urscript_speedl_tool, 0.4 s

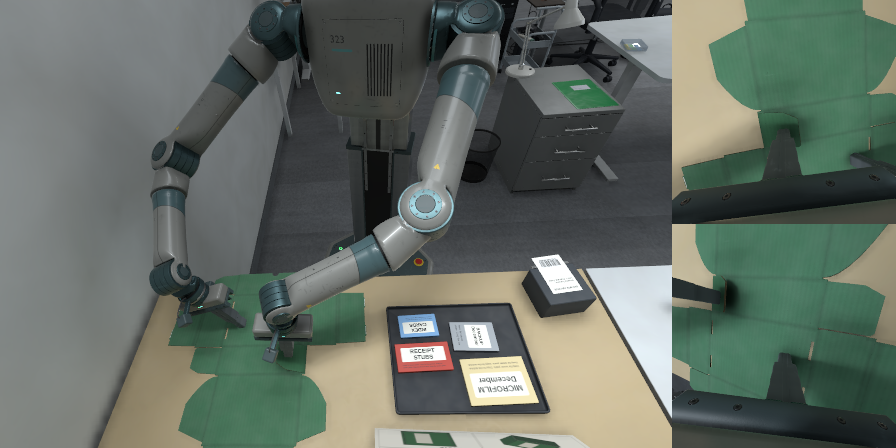R -350 869 425, 35 94 0, -94 35 1, 0. L -200 848 331, -12 99 0, -99 -12 2, 0. Base. Camera 883, -7 74 67, 100 9 0

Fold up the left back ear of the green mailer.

speedl(in_tool([0.000, 0.000, 0.000, 0.00, 0.00, 0.00]), a=5) # right
rq_move(255) # right
speedl(in_tool([0.000, 0.001, 0.014, -0.01, 0.00, 0.00]), a=5) # left
rq_move(253) # left
set_base([0.000, 0.000, 0.000])
